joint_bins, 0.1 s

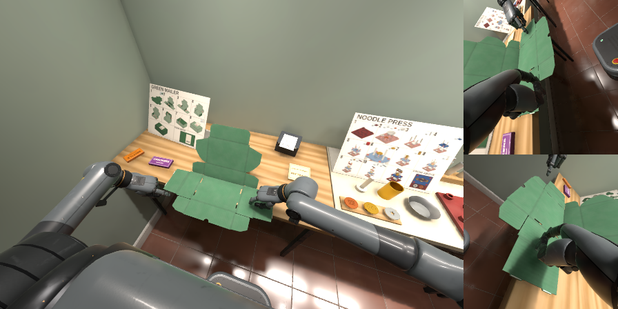R joints 40 50 -72 116 55 -44 -14, 448 -18 821, 9 -4 -99, 11 99 -3, 0, tips 36 77 94, 29 104 122, 6 40 65, -13 38 60. L joints -33 45 23 117 82 -71 -80, 344 455 842, 20 14 -97, -39 92 5, 0, tips 35 -78 94, 30 -111 121, 6 -40 65, -13 -38 60. Torso joints 699. Head 18 47. Camera 128 26 1453, 65 21 -73, 31 -95 0

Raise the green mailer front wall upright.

133 116 125 121 118 124 138 0 128 128 128 129 131 127 128 128 128 128 128 128 119 116 125 136 125 140 116 0 128 128 128 128 128 128 128 128 128 128 128 128 128 128 128
